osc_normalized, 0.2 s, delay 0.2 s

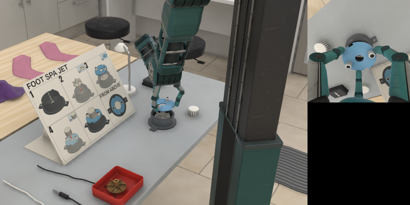R 53 -415 90, 0 1 -100, 98 -18 0, 86, tips 0 -49 153, 46 26 152, -45 26 152. Base. Camera 307 983 899, -13 -86 -50, -99 14 2

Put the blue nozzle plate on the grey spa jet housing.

[-0.002, 0.001, -0.029, 0.000, 0.000, 0.000, 0.03, 0.000, 0.000, 0.000, 0.000, 0.000, 0.000, 0.000, 0.000, 0.000, 0.000, 0.000, 0.000]
